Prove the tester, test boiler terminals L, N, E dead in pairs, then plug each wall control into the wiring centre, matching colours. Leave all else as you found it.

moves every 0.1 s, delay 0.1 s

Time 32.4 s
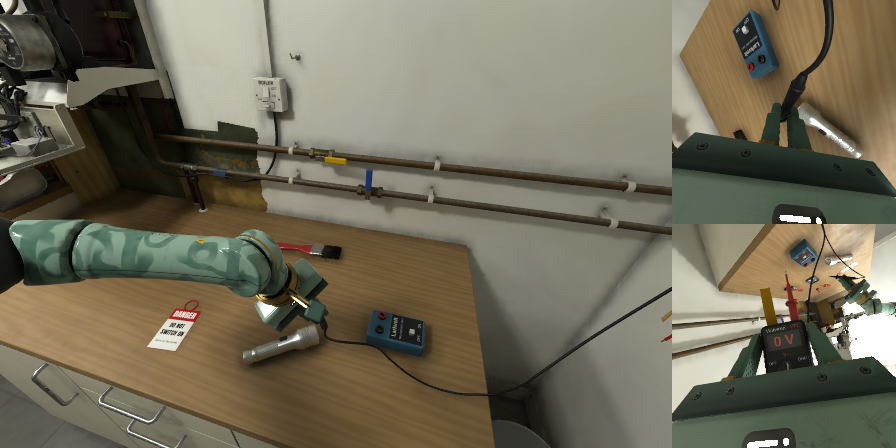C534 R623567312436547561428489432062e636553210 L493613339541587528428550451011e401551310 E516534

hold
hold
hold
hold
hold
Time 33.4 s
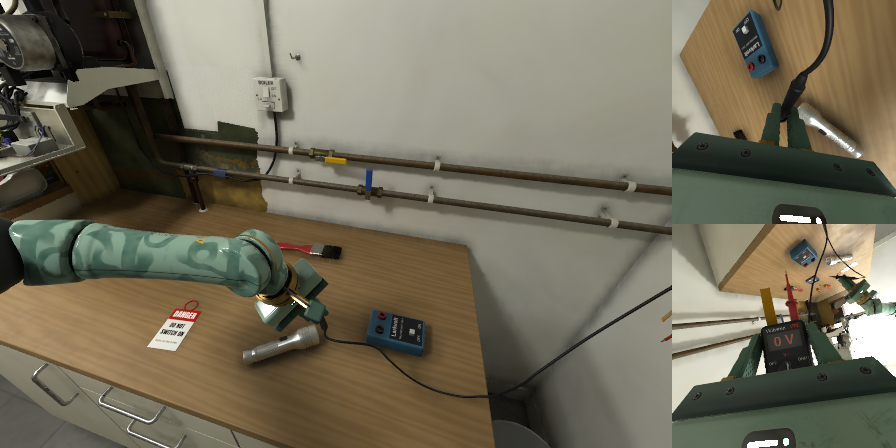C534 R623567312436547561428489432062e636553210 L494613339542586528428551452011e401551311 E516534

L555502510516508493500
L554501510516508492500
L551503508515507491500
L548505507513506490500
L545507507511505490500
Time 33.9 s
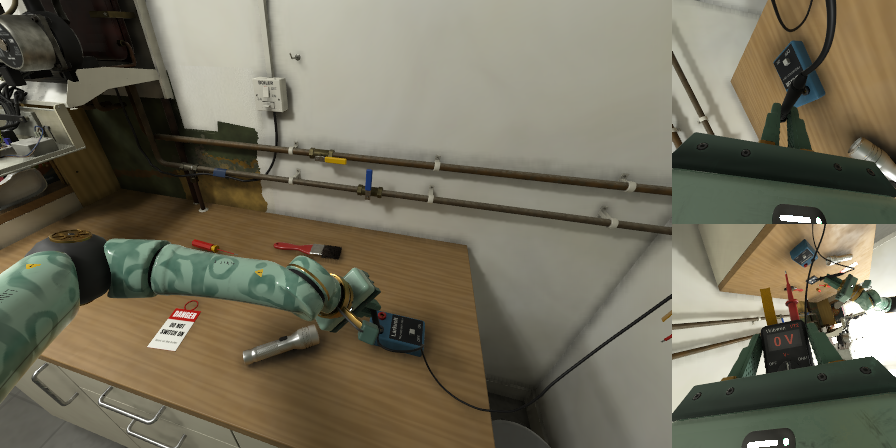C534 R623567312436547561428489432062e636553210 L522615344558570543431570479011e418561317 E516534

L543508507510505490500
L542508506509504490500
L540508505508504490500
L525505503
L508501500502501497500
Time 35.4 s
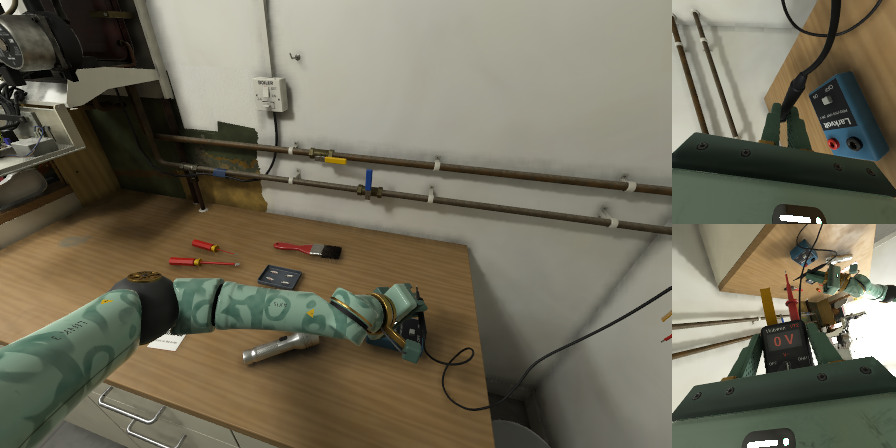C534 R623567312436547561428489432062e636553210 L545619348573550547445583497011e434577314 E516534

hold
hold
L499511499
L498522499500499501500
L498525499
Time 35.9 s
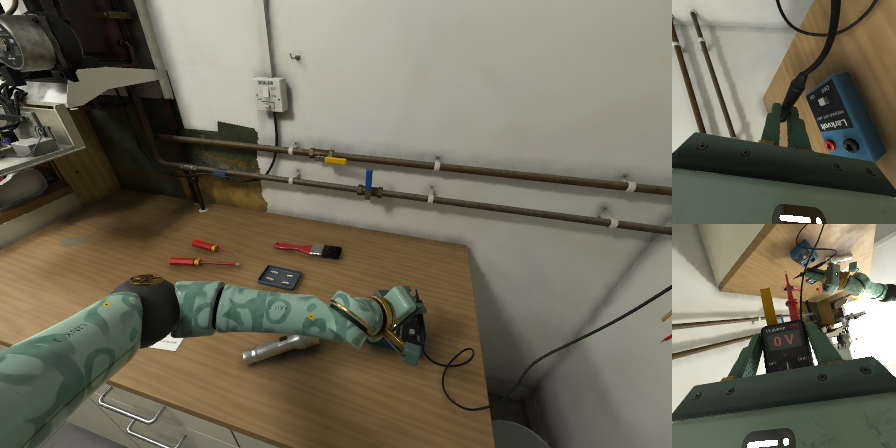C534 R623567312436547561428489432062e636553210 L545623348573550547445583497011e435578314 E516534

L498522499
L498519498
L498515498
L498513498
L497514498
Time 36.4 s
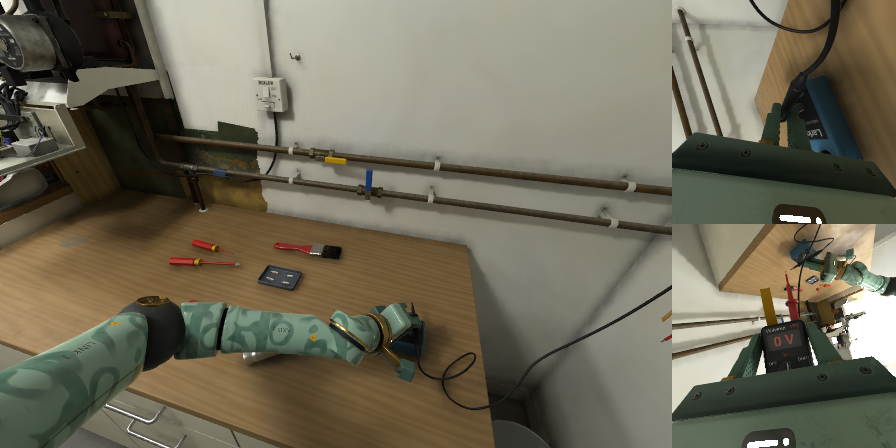C534 R623567312436547561428489432062e636553211 L545632348573549548445584497011e436585310 E516534

L497514498
hold
hold
hold
hold
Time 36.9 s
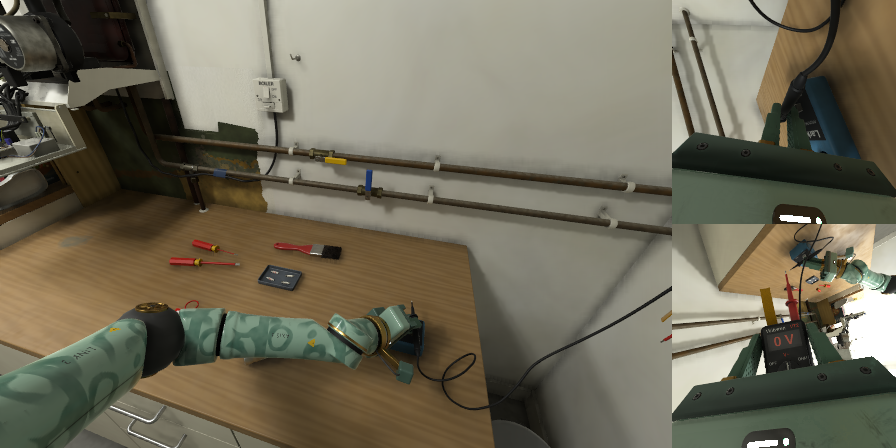C534 R623567312436547561428489432062e636553211 L545632348574547548447584499011e435587309 E516534

hold
L497518498
L497521497
L496521497
L497521498
L497521500
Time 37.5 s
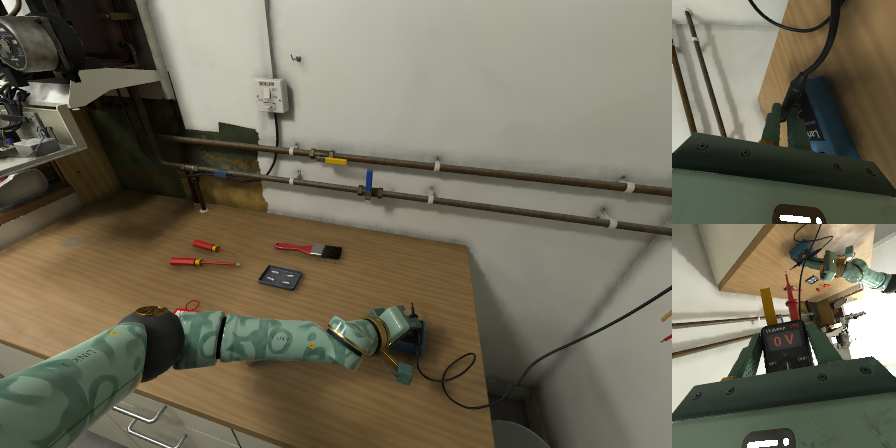C534 R623567312436547561428489432062e636553211 L545632348574546549448585500011e436588309 E516534

L498521503
L499521507
L500521509
L500521509
L500521507
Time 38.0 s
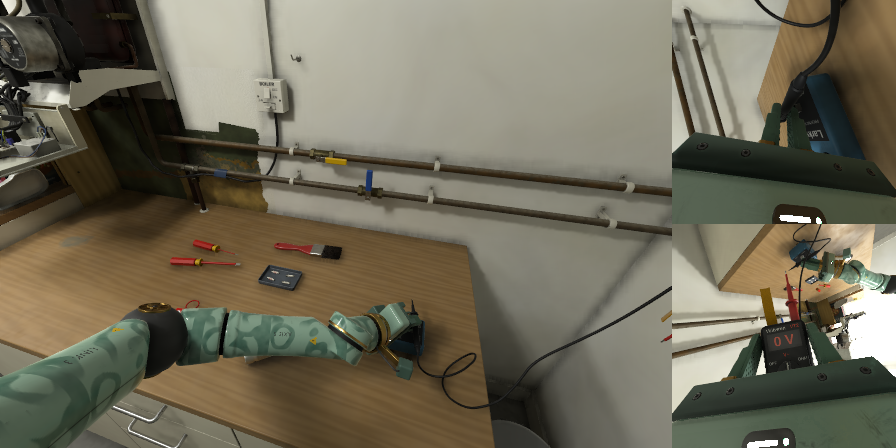C534 R623567312436547561428489432062e636553211 L546632351574546548447585499011e437587310 E516534

hold
L498519501
L498513500
L499505500
L500494500
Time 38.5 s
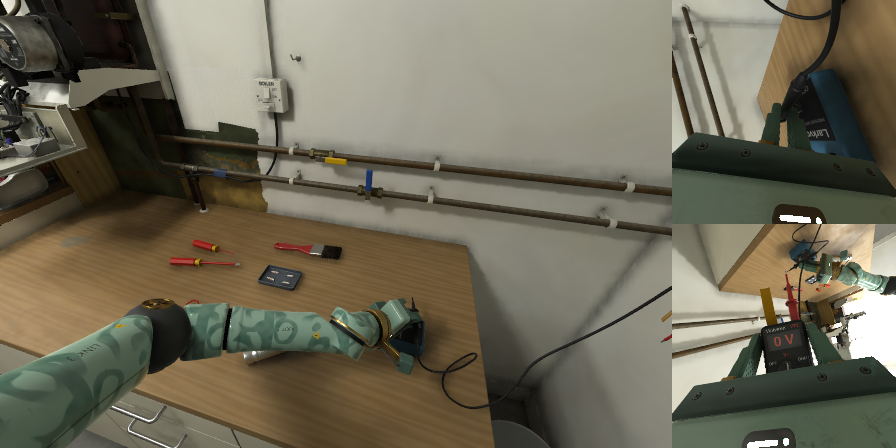C534 R623567312436547561428489432062e636553211 L546632352574547548447585499011e438585311 E516534

L501482500
L501470500
L500467500e496477511
L500479500
hold
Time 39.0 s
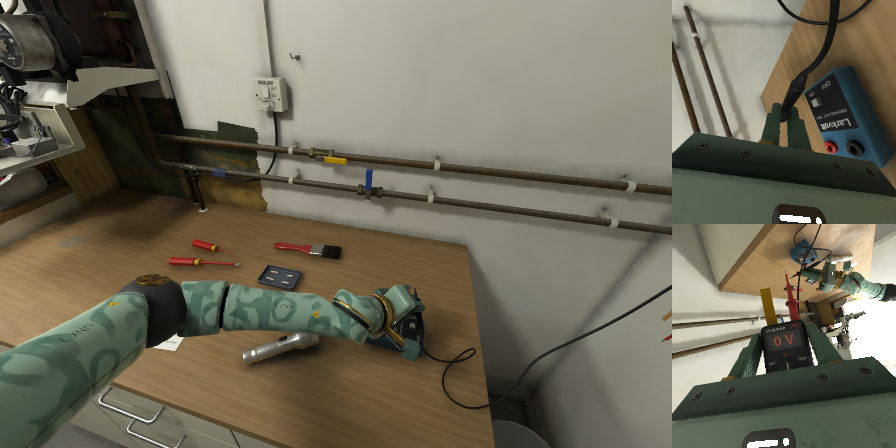C534 R623567312436547561428489432062e636553210 L546622351572550548444583497011e436577315 E516534

hold
hold
hold
hold
hold
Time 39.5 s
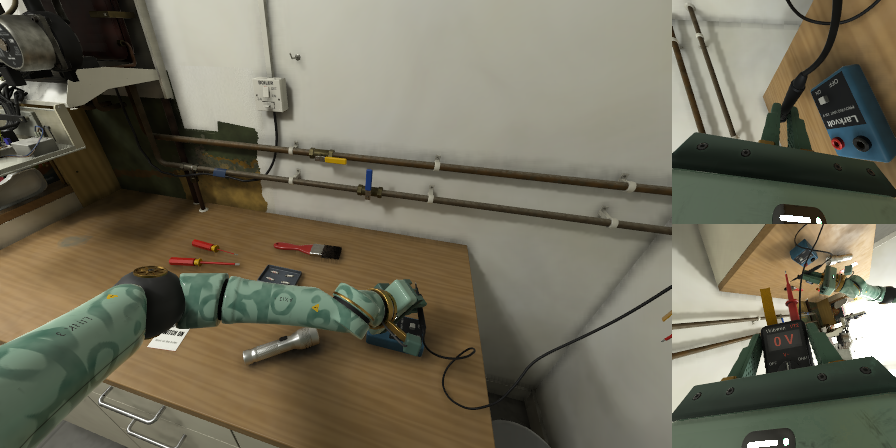C534 R623567312436547561428489432062e636553210 L546620351572551548444583497011e436575315 E516534

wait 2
R483506509 L495495500494498501500
R466513519 L491490500488496502500
R459516524 L489489499485494502500
R458516524 L489489498484494502500
R460516523 L490488499484494500500
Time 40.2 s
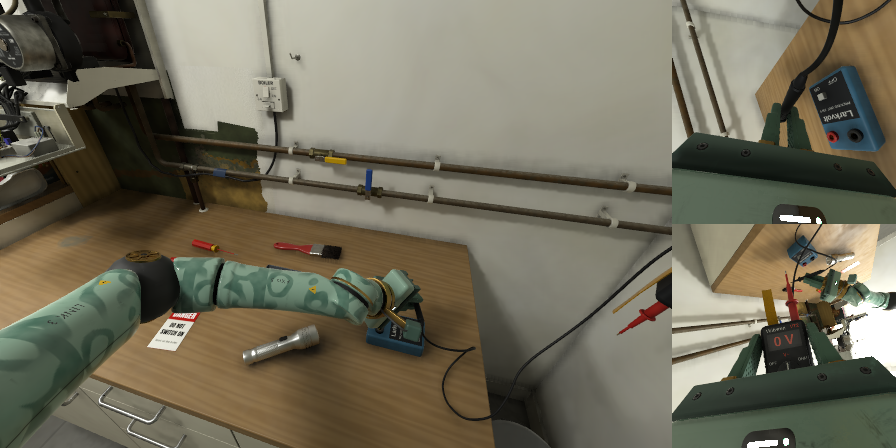C534 R612572318436547560428489432062e635557214 L543617351568559544443580482011e435569318 E516534

R459516523500501500500 L490487499484494498500
R459516523 L489488499483493496500
R459515523 L490487499483492495500
R459515523 L491487500484492493500
R459516523 L491487500485492491500
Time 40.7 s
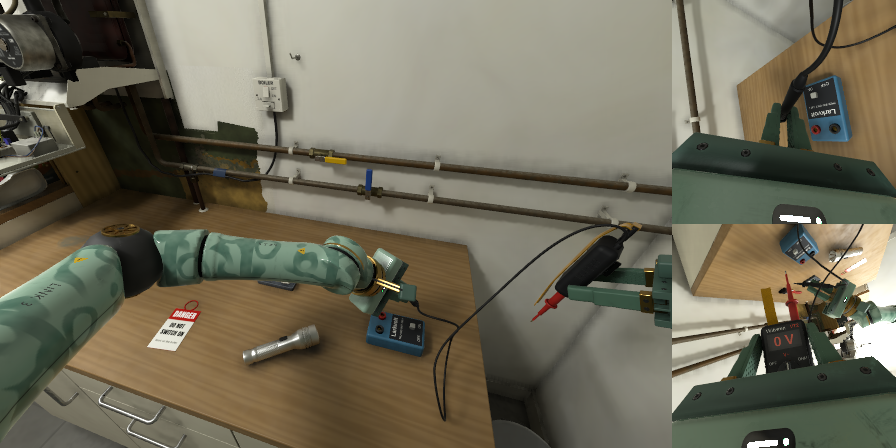C534 R590581331436547561427489432062e632565226 L537611351566568532450572451011e431561320 E516534

R459516523 L490488499485492490500
R459515523 L490489499484491489500
R459515523 L489493499482490489500
R460516523 L487498499479489490500e485499496
R463516521 L486503498476489491500
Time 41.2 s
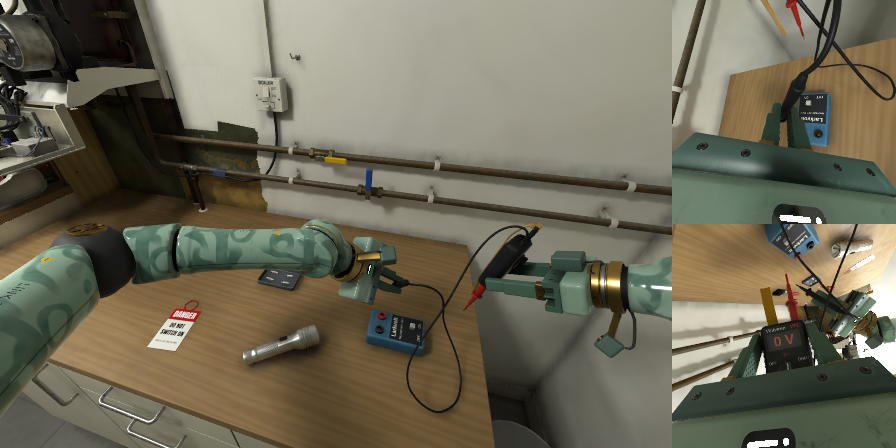C534 R568590344436547561427489432062e624573241 L532606351573564524473559424011e422560318 E516534

R465516519 L486507498473489491500
R469516515500501500500 L485510498473489490500
R472517513 L485510498473488489500
R475517511 L485510498473487488500
R476517511 L486509499474486487500
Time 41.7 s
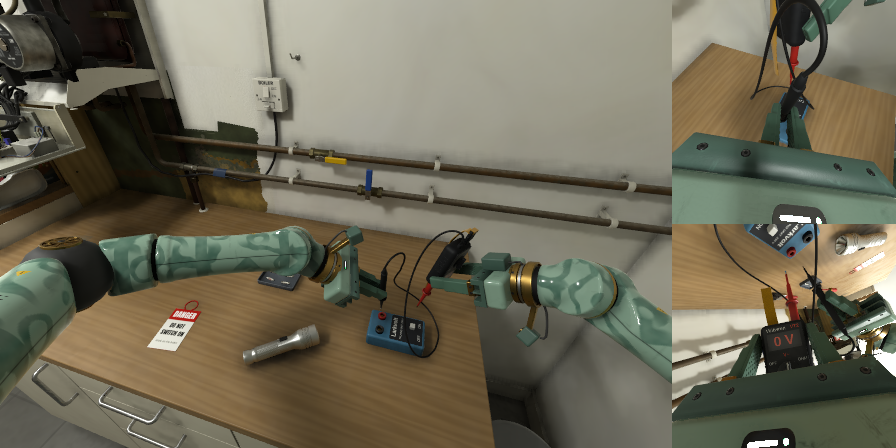C534 R550600353436547561427489433062e613579253 L524610350581558510500517401011e415564315 E516534

R478517510 L491506499484491491500
R479515508
R487509505
hold
hold
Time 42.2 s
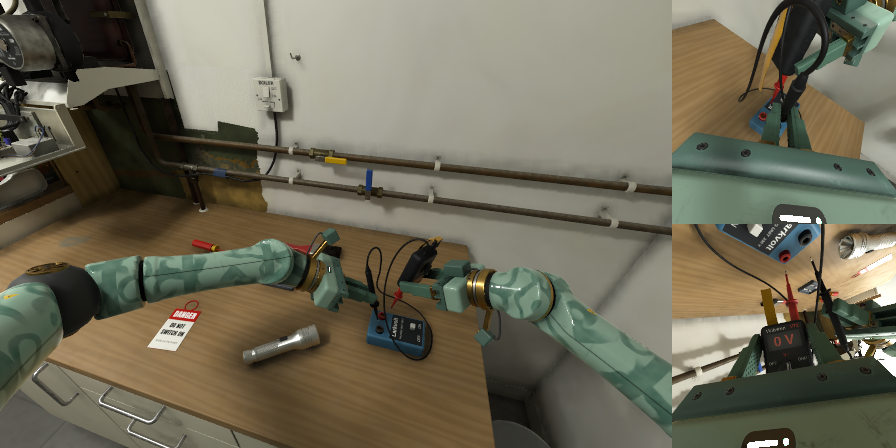C534 R539608359437547561427489433062e605583259 L521613350586550507513491401011e411570311 E516534

hold
hold
hold
L500499499
hold
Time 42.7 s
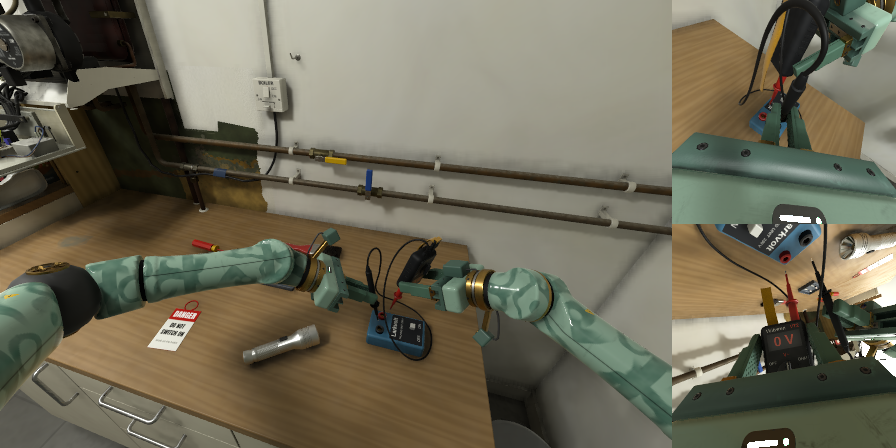C534 R539608359437547561427489433062e605583259 L521613350586550507513491401011e411570311 E516534

L500499499
hold
hold
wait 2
L500500499
R497503500 L500504498
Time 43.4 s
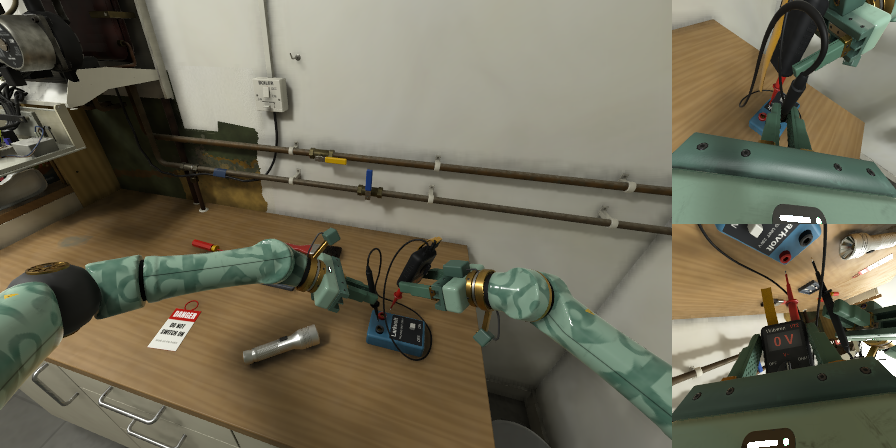C534 R539608359437547561427489433062e605583259 L521612350586550507513491401011e411570311 E516534

R494506501 L501508498
R493507502 L502510498
R494507502 L502510498
R495508501 L501508499
R496508500 L501506499
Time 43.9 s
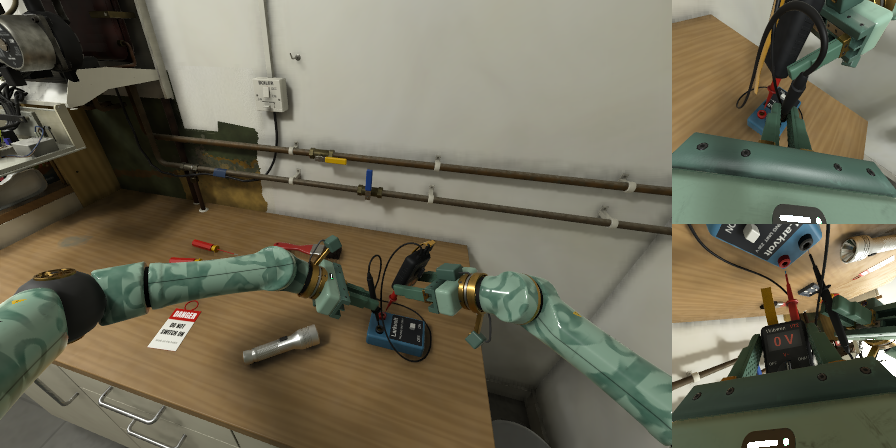C534 R537611360437547561427489433062e602585260 L522617349586550507513491401011e412572310 E516534

R497507500 L501506499
R498506500 L501506499
R499506500 L501503499
R499505500
R499503500
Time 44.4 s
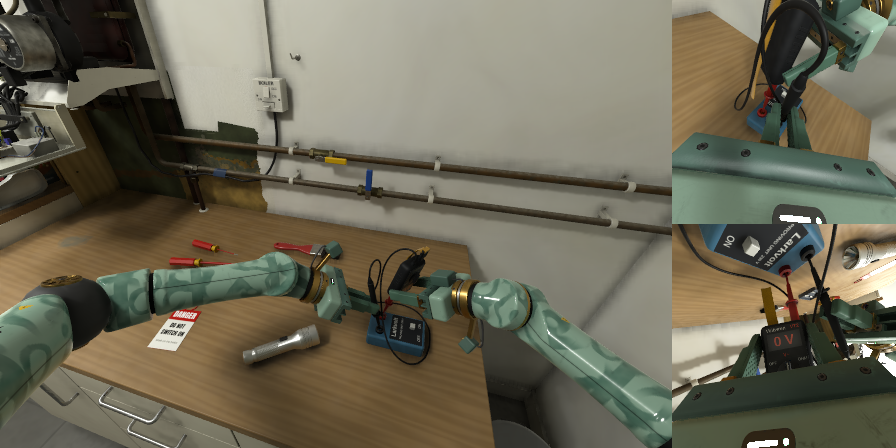C534 R535616360437547561427489433062e600587261 L522619349587549507513492401011e413575310 E516534

L500502499
R500502499
hold
hold
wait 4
R502493499 L498493499
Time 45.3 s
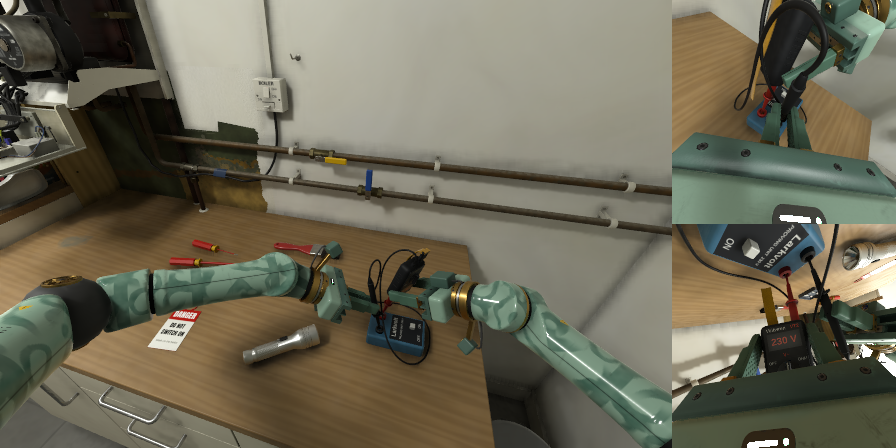C534 R535616360436546562427489433062e600587260 L522619349587549507513492401011e413575310 E516534

R505483498 L497484500501501502500e495484505
R512472494 L501479501507504504500e499478509
R520469487 L505481500514508508500
R527468482 L510486500520511511500
R532468479 L513489501525513512500
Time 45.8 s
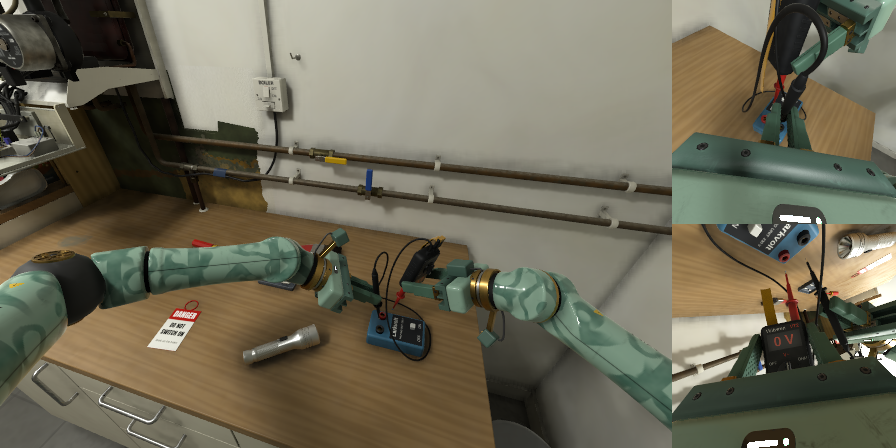C534 R542604356437547562426489433061e607582258 L523611349583556508505507400011e413567313 E516534

R531467478500501500500 L515491501527513510500
R529464476500502500500 L515491501529512509500
R523463475500503499500 L514493501527511509500
R519461474500505499500 L513496501525511509500
R514460473499507498500 L512502501522510509500
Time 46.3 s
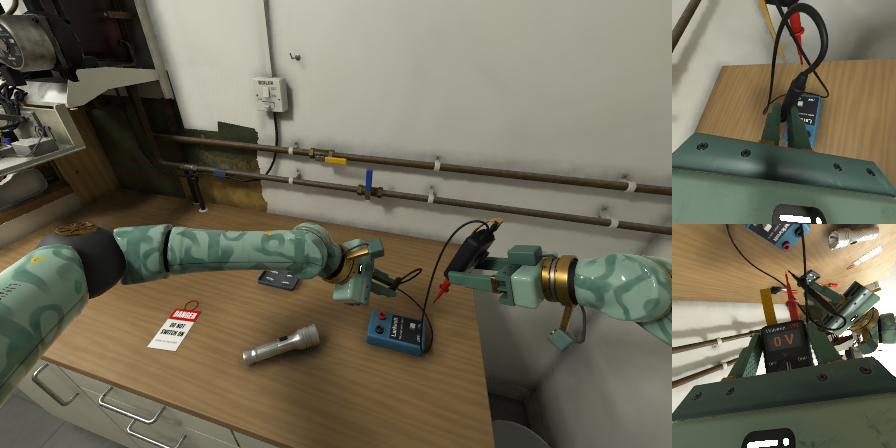C534 R557586344440548564424490436061e621573246 L531608350575563521478553418011e420559318 E516534

R510459472499508497500 L511507500519510510500
R506458471499509497500 L509510500517509511500
R504458472498510497500 L508512500515508510500
R504458472498510497500 L509513500515508509500
R504458472498510497500 L509513500515508508500
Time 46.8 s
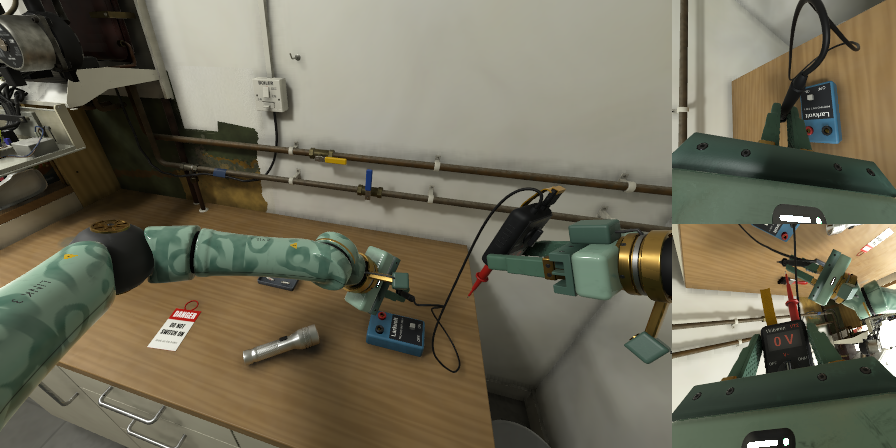C534 R562565329455553572413493451061e630561237 L536612351567568530454570445011e429559320 E516534

R505457471498510497500 L509513500516507506500
R505458471498510497500 L509512500516507504500
R504458471498511497500 L509511500516507502500
R504458472498511497500 L509511500516506501500
R504457471498510497500 L510512500516506499500
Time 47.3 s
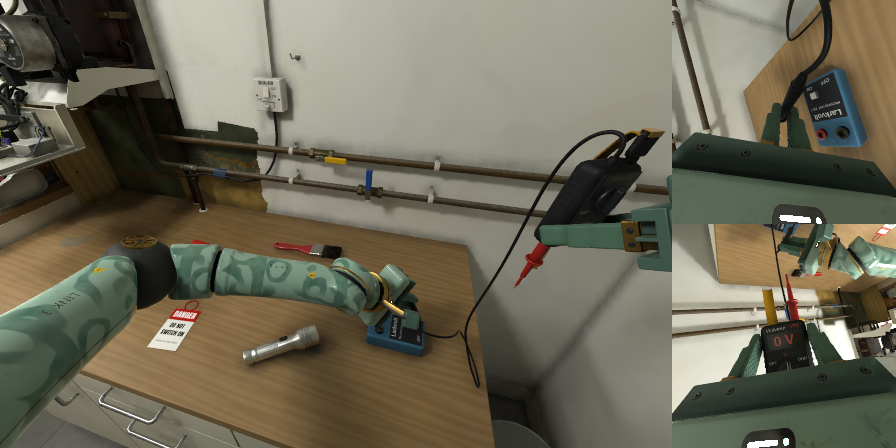C534 R565543313473557577405497469061e633546235 L542619351567563541442578475011e435565319 E516534

R504457470497510497500 L510512500515505497500
R505457470497511498500 L507514500511504497500
R504461473498510498500 L504517499508503498500
R502476483498506498500 L502517499
R500490494 L500517499
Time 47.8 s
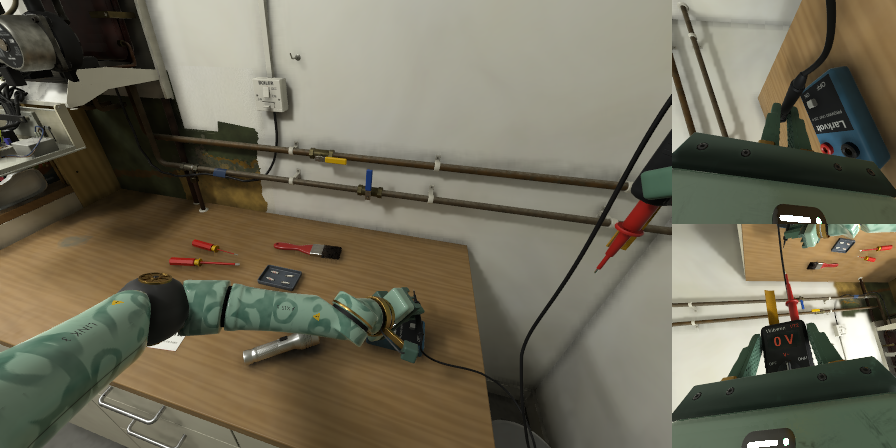C534 R567522299490561579401500487061e631528236 L546627351572551547444583497011e437578314 E516534

R500498500500500500500 L499514500
R500499500 L499512499
L498510498
R499499499 L498513497500500500500
L497517497
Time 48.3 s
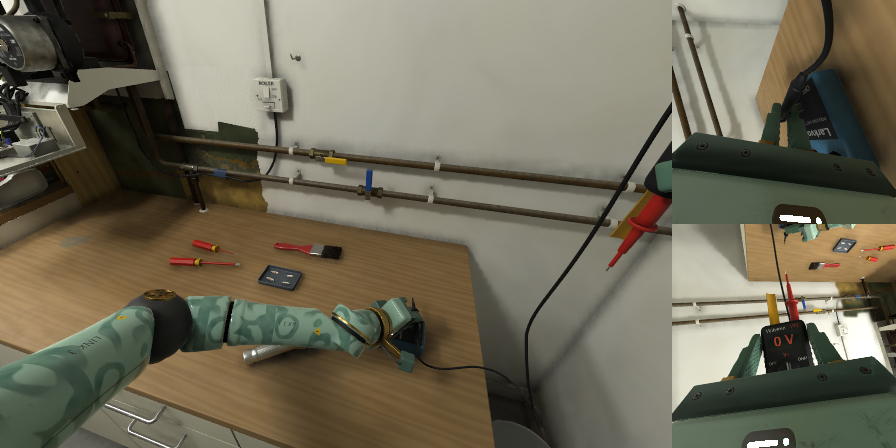C534 R567521298491562578401500488061e631526237 L546632352573548548446584498011e438583312 E516534

L497521497
L497521497
L497521496
L496521494
L495521492
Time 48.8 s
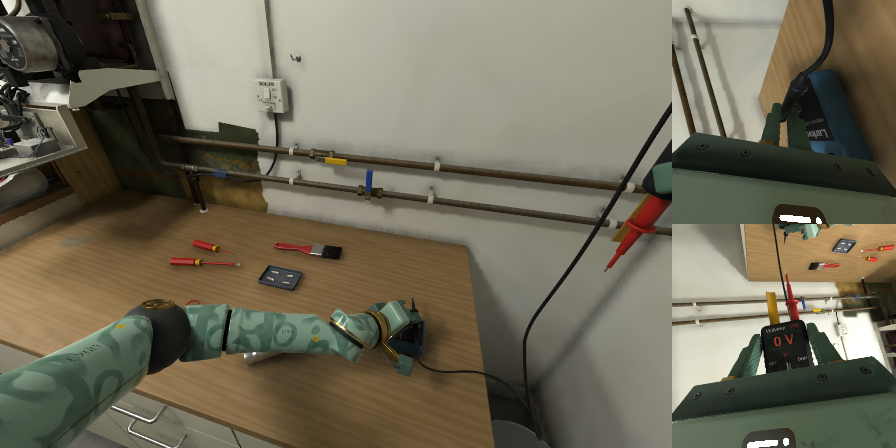C534 R567521298491562578401501488061e631526237 L546633352575546549448585500011e438586310 E516534

L495521491
L495521491
L495521491
L495521492
L496522493
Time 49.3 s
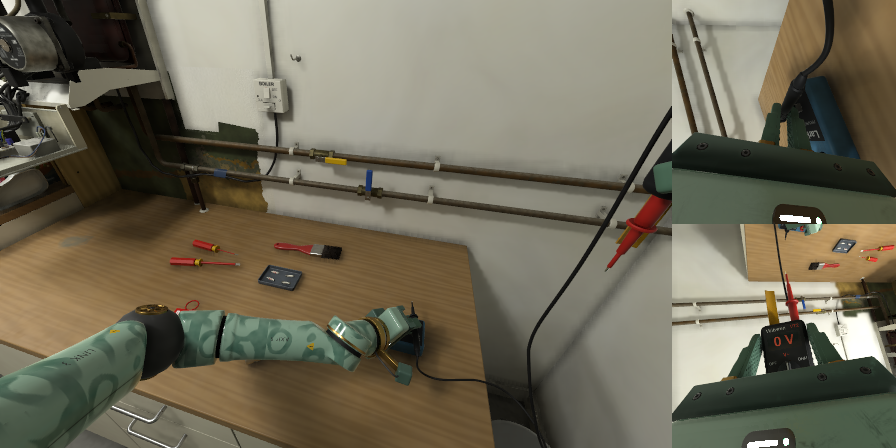C534 R567521298491562578401500488061e631526237 L545632348575545549448585500011e435587309 E516534

L496521494
L497516495
L498510497
L499504499
L500498500
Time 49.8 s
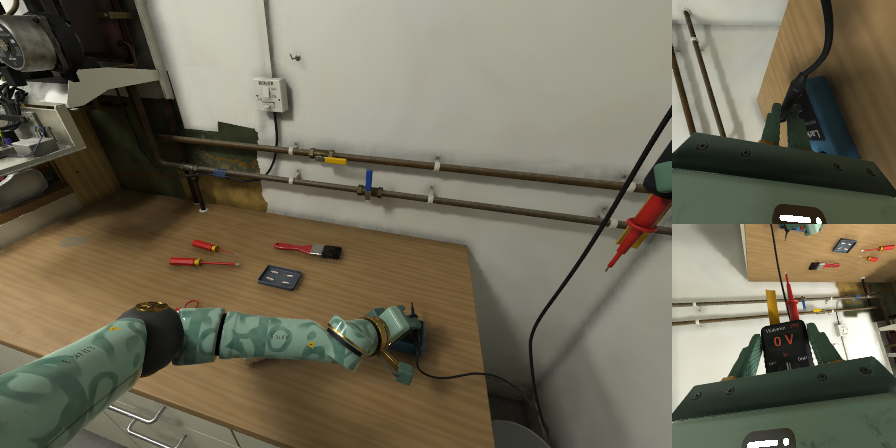C534 R567521298491562578401500488061e630526237 L545632347574547548447585499011e435586309 E516534

L501488500
L501480500
L500484500
hold
L500499500
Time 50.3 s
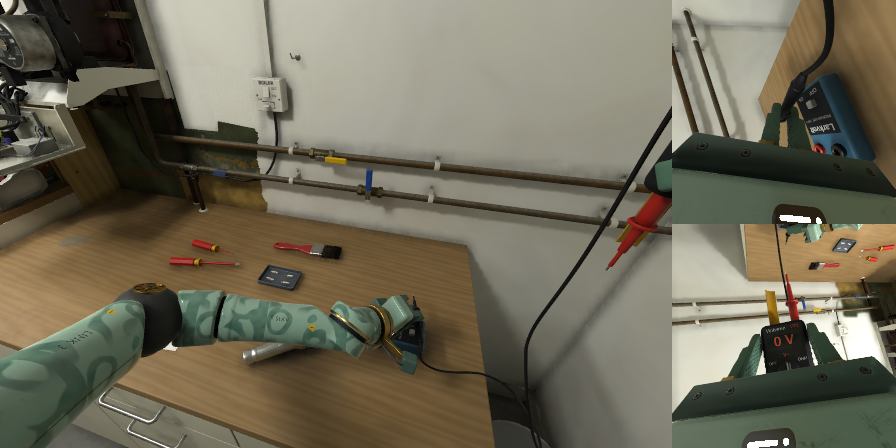C534 R567521298491562578401500488061e630526237 L545626347573550547445583497011e435581313 E516534

hold
hold
hold
hold
hold
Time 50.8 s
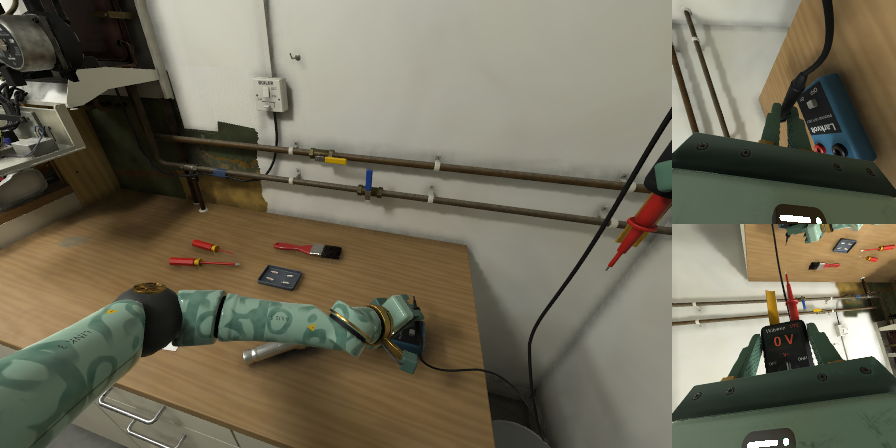C534 R567521298491562578401500488061e630526236 L545626348573550547445583497011e435581313 E516534

L500488499
L500479499
L500483500
hold
hold
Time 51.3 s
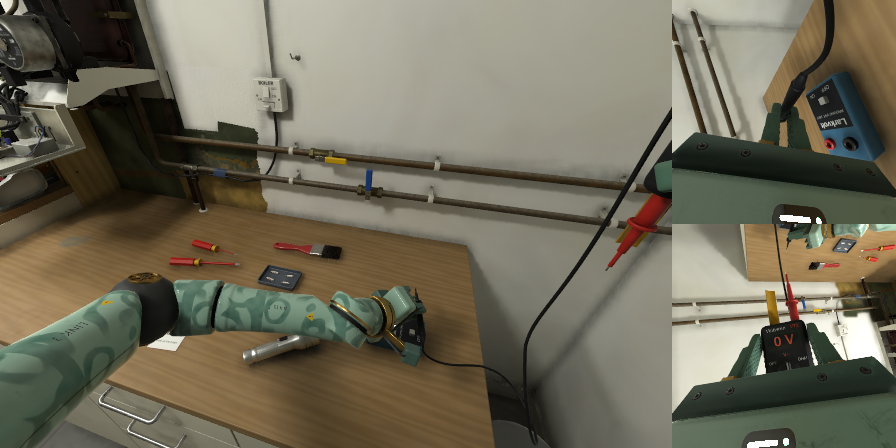C534 R567521298491562578401500488061e630526236 L545620347573550547445583497011e434577314 E516534

hold
hold
hold
hold
hold
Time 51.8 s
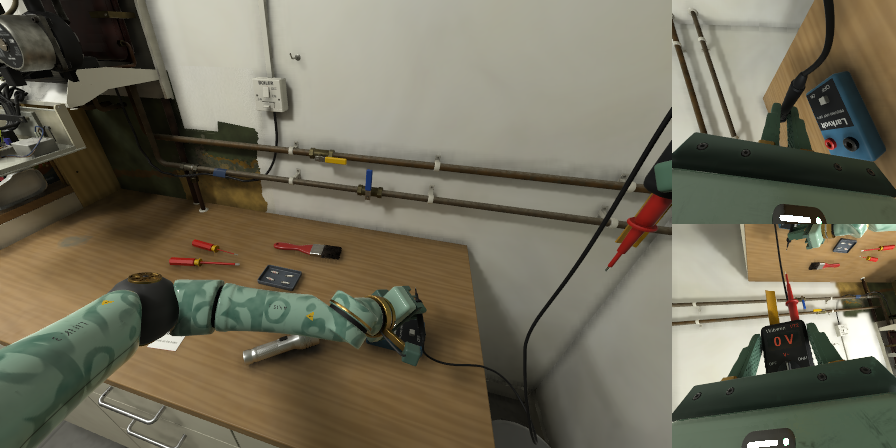C534 R567521298491562578401500488061e630526236 L545620347573550547445583497011e434577314 E516534

hold
hold
hold
hold
L491481484
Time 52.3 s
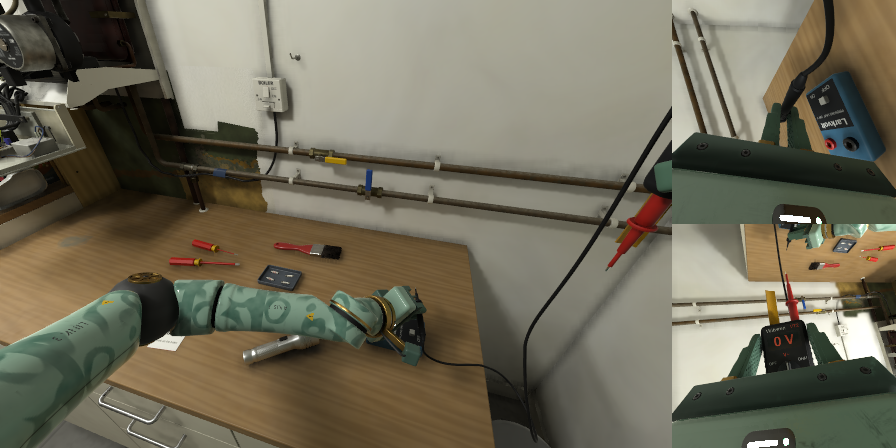C534 R567521298491562578401500488061e630526236 L545620347573550547445583497011e434577314 E516534

L482463469498500500500
L473456467494498500500e471476506
L468459473489497501500
L466463480485496500500
L466466485483495498500
